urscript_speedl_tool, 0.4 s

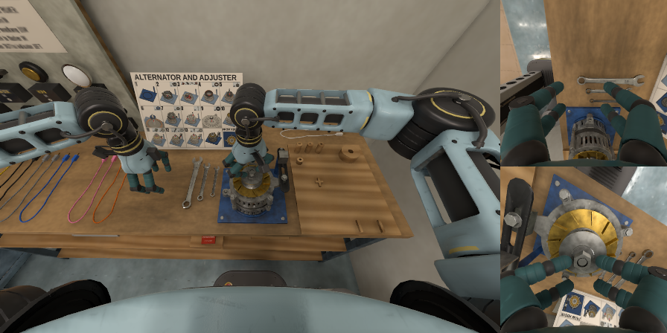R -4 428 291, -1 100 1, -90 0 -44, 27, tips 19 -21 109, 19 21 109, -19 21 109, -19 -21 109. L -258 413 253, 0 100 1, 1 -1 100, 55, tips 19 35 132, 19 -36 131, -19 -35 131, -19 35 131. Base. Head 0 54. Camera 577, 0 81 58, 100 0 0

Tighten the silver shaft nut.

speedl(in_tool([0.014, 0.036, -0.005, -0.02, 0.00, -2.01]), a=5) # right
rq_move(194) # right
set_thumb([0.000, 0.000, 0.000]) # right
set_index([0.000, 0.000, 0.000]) # right
set_middle([0.000, 0.000, 0.000]) # right
set_ring([0.000, 0.000, 0.000]) # right
speedl(in_tool([0.000, 0.000, 0.000, 0.00, 0.00, 0.00]), a=5) # left
rq_move(130) # left
set_thumb([0.000, 0.000, 0.000]) # left
set_index([0.000, 0.000, 0.000]) # left
set_middle([0.000, 0.000, 0.000]) # left
set_ring([0.000, 0.000, 0.000]) # left
set_base([0.000, 0.000, 0.000])
set_head([0.00, 0.00])
